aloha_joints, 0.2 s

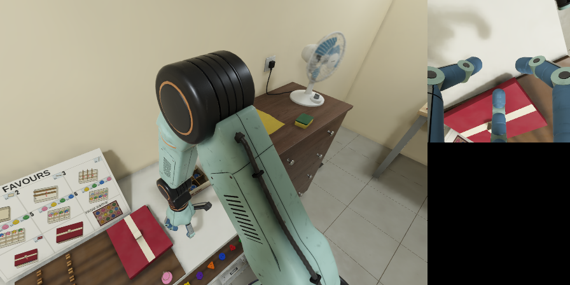R joints -6 30 128 -4 17 -111, 374 38 83, 0 -1 -100, -51 86 -1, 46, tips 0 -31 147, 26 16 147, -27 15 147. Torso joints 318. Base. Camera 36 159 779, 61 -46 -65, -60 -80 0
[-0.106, 0.530, 2.233, -0.071, 0.305, -1.931, 0.32, 0.000, -0.031, 0.147, 0.026, 0.016, 0.147, -0.027, 0.015, 0.147, 0.318, 0.000, 0.000, 0.000]

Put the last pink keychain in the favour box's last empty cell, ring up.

[-0.266, 0.506, 2.323, -0.087, 0.241, -1.799, 0.32, 0.000, -0.031, 0.147, 0.026, 0.016, 0.147, -0.026, 0.015, 0.147, 0.318, 0.000, 0.000, 0.000]
